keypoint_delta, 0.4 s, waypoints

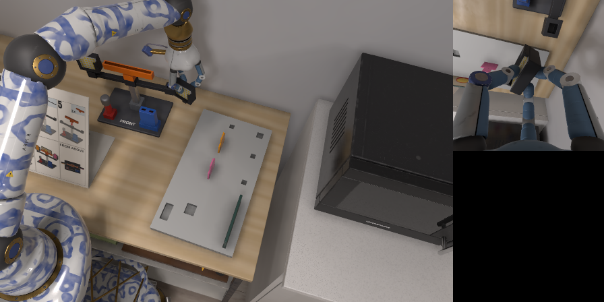R -53 783 660, 7 100 -2, 58 -2 82, 24, tips 0 -23 147, 15 9 146, -16 10 146. Base. Camera 1018, 7 87 49, 100 -8 0

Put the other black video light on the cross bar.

R445478557520498506485501490t500505498i498496499m500497499 B500500500
